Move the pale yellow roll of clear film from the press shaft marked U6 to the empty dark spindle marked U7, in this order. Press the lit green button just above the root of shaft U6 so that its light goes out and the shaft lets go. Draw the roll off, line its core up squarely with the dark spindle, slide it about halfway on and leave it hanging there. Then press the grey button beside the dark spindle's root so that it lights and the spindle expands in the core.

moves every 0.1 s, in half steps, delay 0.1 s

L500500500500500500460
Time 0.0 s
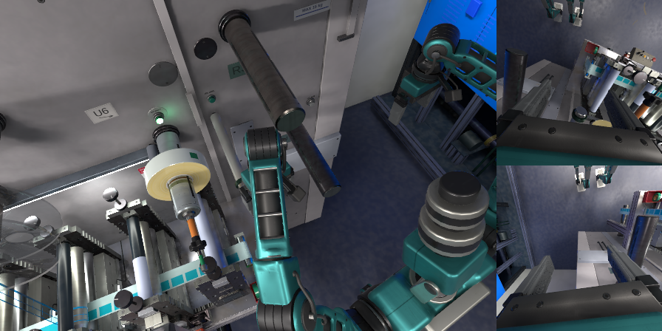C557 R588670395500600500415500448094e644646360 L491670337500600500415500448094e498646270

L499496502504498500460
L500492504510496496460e482510492
L501482509519492486460e463522489
L501470513529486473460e453530487
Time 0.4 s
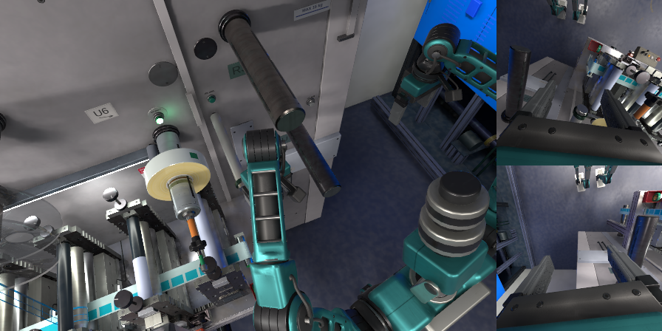C557 R588670395500600500415500448094e644646360 L491669337503600506416506446075e496647269

L503458514531484459460e449538493
L505452513527486446460e446542503
L505448513521490440460
L504442510518494438460
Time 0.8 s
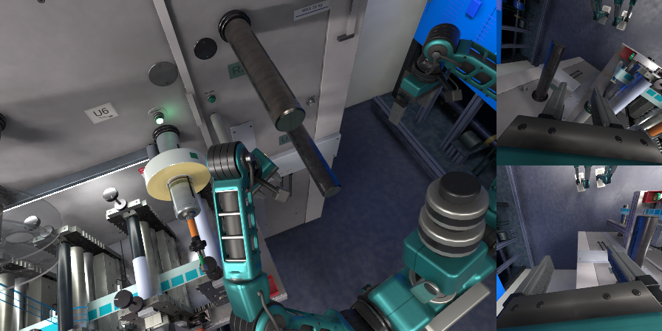C557 R588670395500600500415500448094e644647360 L492659340534590529431545442039e485655268

L507434505517500440466
L506426502517504440500
L504422500515508439500
L502418494515512439500
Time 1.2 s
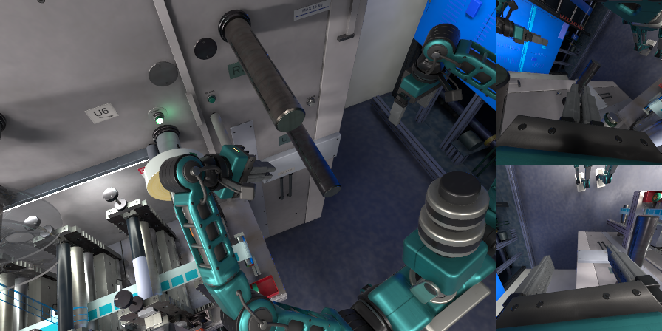C557 R588670395500600500415500448094e644647360 L493644341570560539461578451003e479661272

L503416488516516442500
L505418483517522444500e493514527
L505422478518528447500e494512530
L502426475517534449500
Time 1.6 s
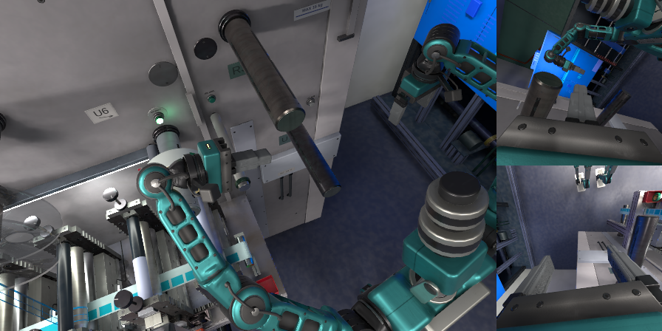C557 R588670395500600500415500448094e644647360 L493627339591524534490592463000e477665278

L497436471516538452500
L494444469517542455500
L490452467518544458500
L486460466517546460500
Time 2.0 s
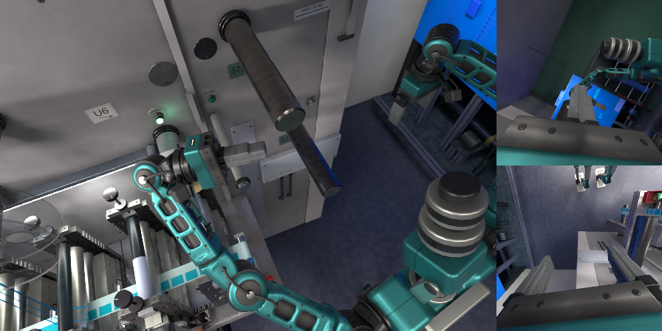C557 R588670395500600500415500448094e644646360 L492613332599485507516596475000e476669287

L480466465518548462500
L473474467518550464500
L468482467519550467500
L462488466520550467500
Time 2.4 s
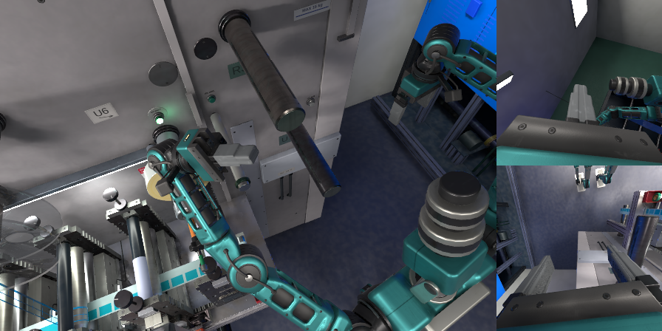C557 R588670395500600500415500448094e644646360 L487605323582457463538590479000e477673297

L457492469520552469500
L452498469521552470500
L450506470523552473500
L445512470524552475500e516506520
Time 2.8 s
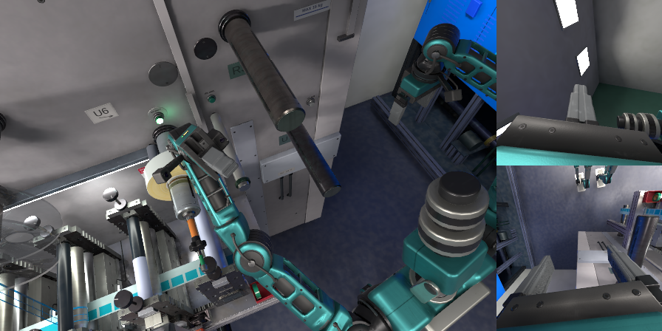C557 R588670395500600500415500448094e644646360 L477604316549450429549584476000e481676306

L443516471525552478500
L440520472526554479500
L438526476530554480500
L439530480533552484500e521504522
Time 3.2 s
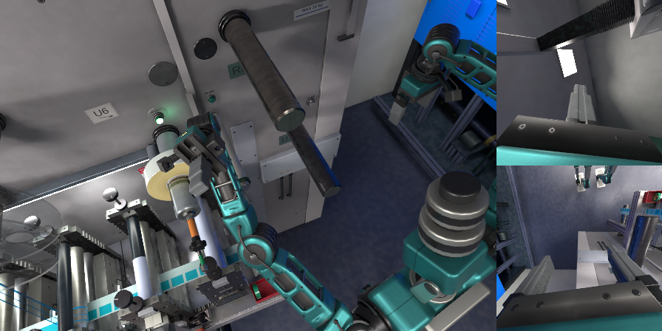C557 R588670395500600500415500448094e644646360 L464608310507462408553580471000e484677311

L440534483534550486500e520506524
L441538486538548488500e521504522
L442542488543546490500e526498520
L443546491546544494500e522494516
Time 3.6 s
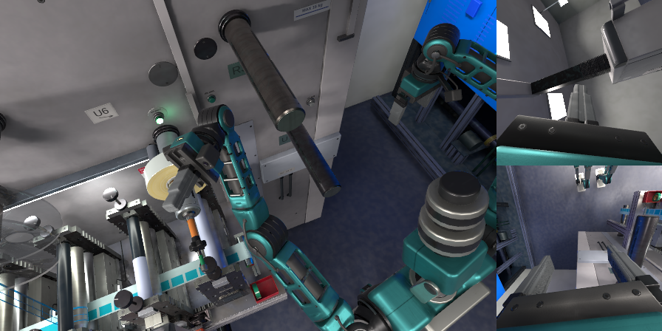C557 R588670395500600500415500448094e644647360 L450616306468491406550583475000e488678315

L445548496550540495500e521490511
L448548500552536496500e524484510
L453550504556530496500e525480502
L457552508561526495500e524478499
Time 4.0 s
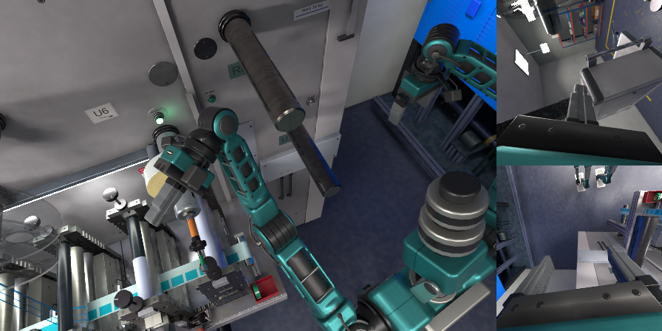C557 R588670395500600500415500448094e644646360 L438627305443526422548588495000e494676318

L463552515562522496500e520476498
L467552521565518495500e517478492
L471550527566512493500e512474488
L477548534567506490500e511474485
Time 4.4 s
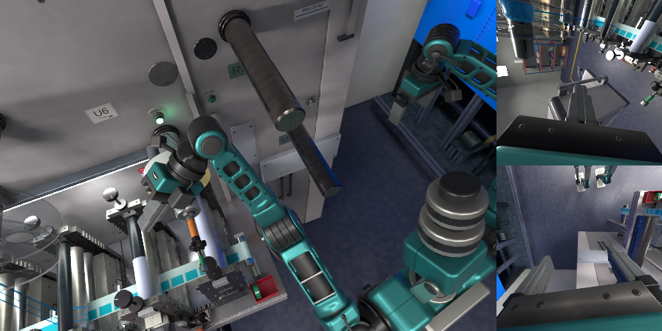C557 R588670395500600500415500448094e644647360 L430638309434559454552580530000e498671318

L483546540568500488500e512472483
L489544545568496483500e508476482
L498540556567492481500
L503534564567486476500e502480481
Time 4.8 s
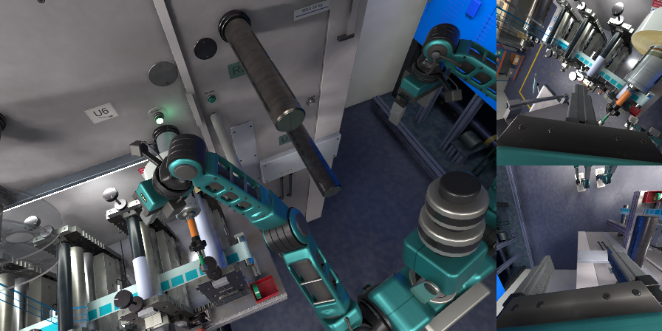C557 R588670395500600500415500448094e644647360 L427647317440579486557554562000e500665314

L512530575565478471500e500480480
L520526585562472466500
L525522595558468466500
L525520604551462467500
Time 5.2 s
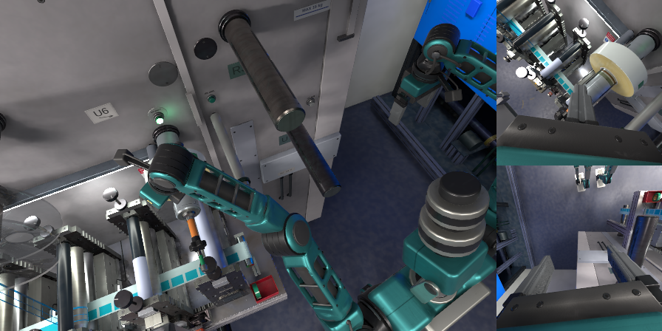C557 R588670395500600500415500448094e644646360 L430655336460588524548498588000e500662310

L522518603541460474500
L515518593531460483500
L506516572519468491500
L500512546510480496500
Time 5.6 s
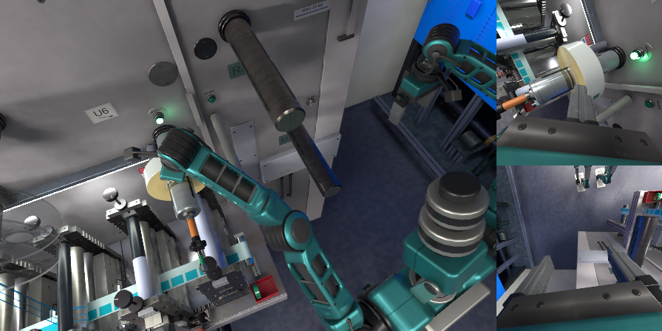C557 R588670395500600500415500448094e644646360 L434659358465585538519466592000e501664313

L498506521507488499500
L499502508
hold
hold
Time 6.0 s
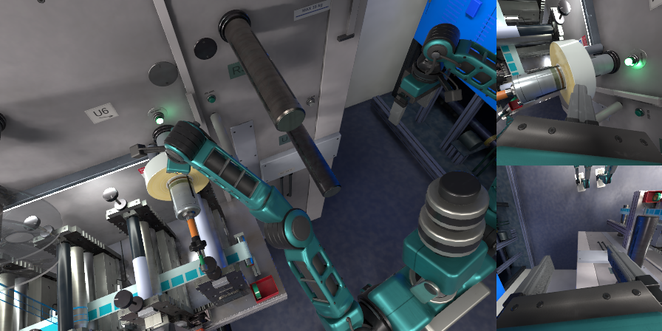C557 R588670395500600500415500448094e644646360 L434661362463584539511462592000e501665315

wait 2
L497498501507496499500
L491496511516490498500
L476488540525484502500
L460480568534480508500
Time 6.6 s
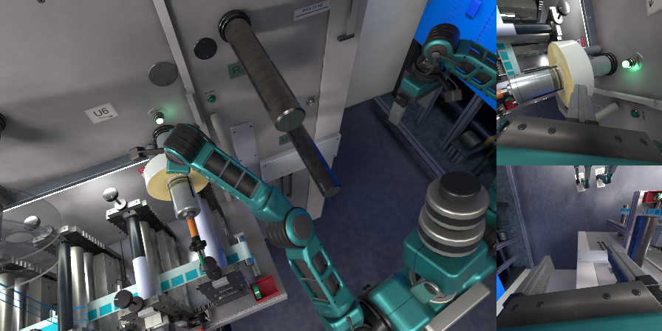C557 R588670395500600500415500448094e644646360 L433660363462582543508457590000e502665316

L452486586535478519500
L450496596532476531500
L459512596526476541500
L465528583521478544500
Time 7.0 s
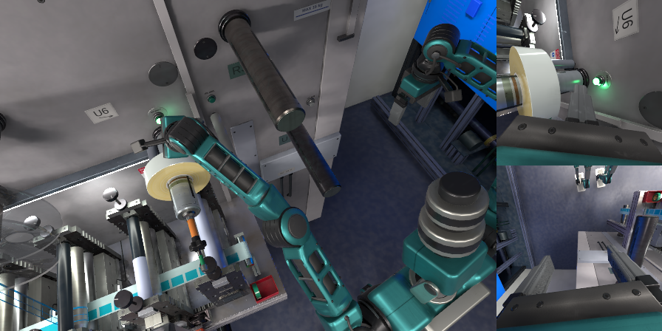C557 R588670395500600500415500448094e644646360 L423658381443563553501436577000e501670319

L472534562515482537500
L474532541509488525500
L477522527
L480512522500500504500
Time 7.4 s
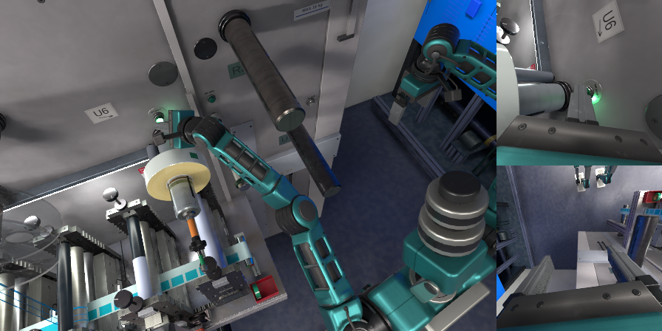C557 R588670396500600500415500448094e644646360 L416664395423540550509430570000e508684331

L486504518499500502500
L493500517
L496500509
L498500506
